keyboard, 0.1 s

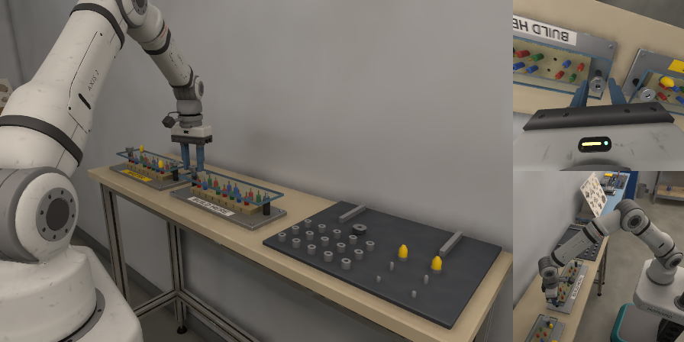R -188 296 1018, 0 100 0, -90 0 43, 37. Base. Camera 373, 0 29 96, 100 1 0

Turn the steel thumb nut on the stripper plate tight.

> x37
